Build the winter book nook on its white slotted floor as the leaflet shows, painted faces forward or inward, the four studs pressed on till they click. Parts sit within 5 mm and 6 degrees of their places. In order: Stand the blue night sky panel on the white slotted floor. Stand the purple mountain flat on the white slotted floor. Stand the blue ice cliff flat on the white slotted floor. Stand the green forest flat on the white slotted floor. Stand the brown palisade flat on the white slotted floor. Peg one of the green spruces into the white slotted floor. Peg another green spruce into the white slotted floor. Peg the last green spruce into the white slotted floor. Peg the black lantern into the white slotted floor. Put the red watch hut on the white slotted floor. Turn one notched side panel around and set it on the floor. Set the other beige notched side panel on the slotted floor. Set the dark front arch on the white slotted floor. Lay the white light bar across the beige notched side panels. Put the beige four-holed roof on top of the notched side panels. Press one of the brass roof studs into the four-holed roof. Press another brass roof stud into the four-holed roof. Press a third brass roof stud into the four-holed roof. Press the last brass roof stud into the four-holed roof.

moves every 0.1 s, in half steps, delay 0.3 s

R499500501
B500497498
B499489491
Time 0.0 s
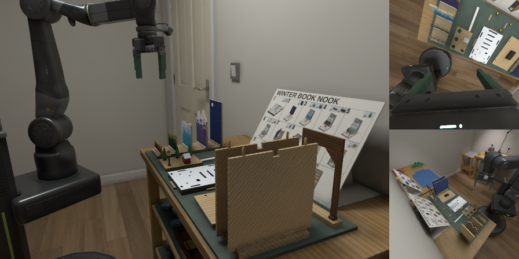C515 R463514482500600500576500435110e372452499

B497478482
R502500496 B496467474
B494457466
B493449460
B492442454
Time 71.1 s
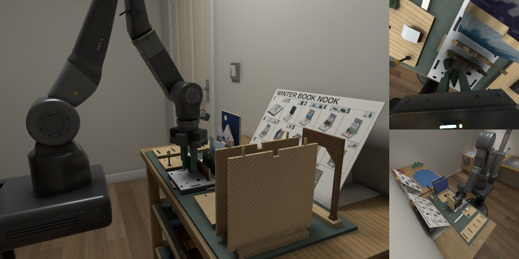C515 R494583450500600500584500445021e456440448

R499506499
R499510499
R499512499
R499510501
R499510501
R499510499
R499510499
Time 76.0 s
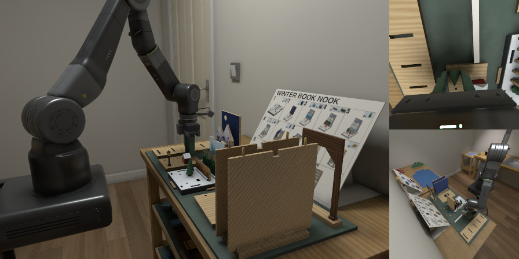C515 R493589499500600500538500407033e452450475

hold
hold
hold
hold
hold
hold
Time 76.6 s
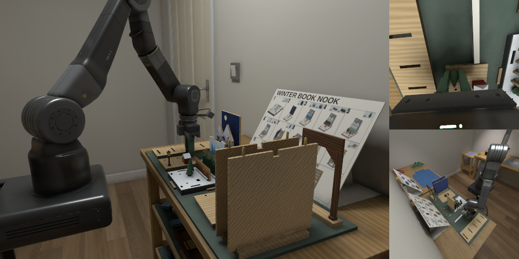C515 R493589499500600500538500407021e452451475

hold
R499478499
R497454497
R497436489
R498428477
R500432456
R499444435
R498458416
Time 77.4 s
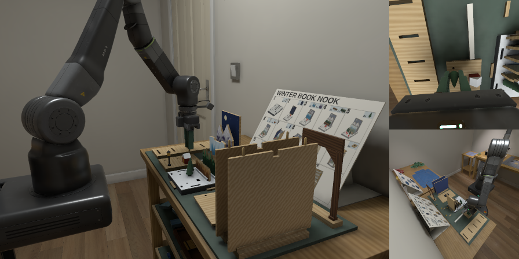C515 R493579498500600500538500407021e448446470

R497468404
R497480398
R498490397
R499498394
R499506394
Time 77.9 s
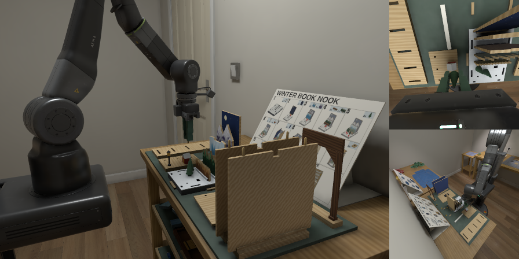C515 R492567478500600501538501407021e441436453

R497516398
R500526404
R499538418
R499548435
R500554456
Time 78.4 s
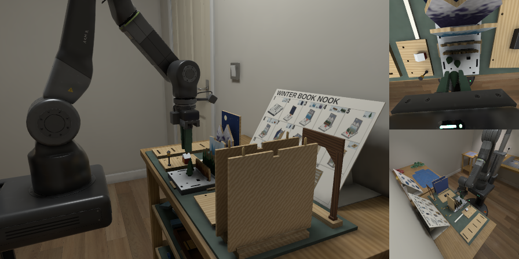C515 R492569450500600501538501407021e441433441

R499550476
R497536489
R499522496
R499510499
hold
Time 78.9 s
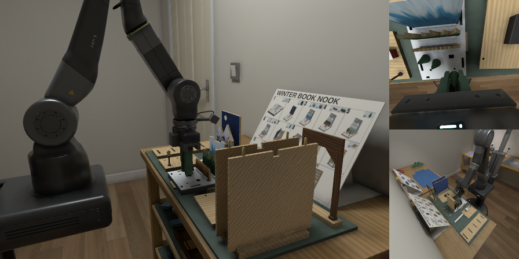C515 R492581437500600500538500407021e454438439

hold
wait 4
R500500503
hold
hold
hold
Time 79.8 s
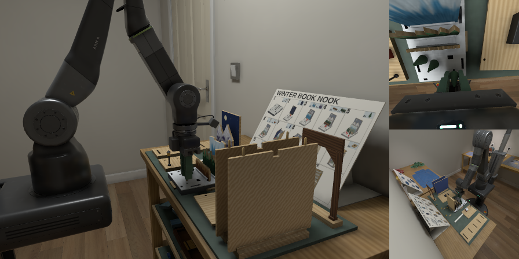C515 R492583437500600500538500407021e457439440

R499502499
R499506499
R499510499
R499510499
R500510500
R499510501
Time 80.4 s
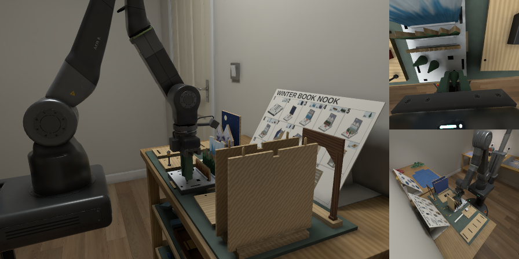C515 R492584437500600500538500407021e458440441

R497510500
R499510499
R500508500
hold
hold
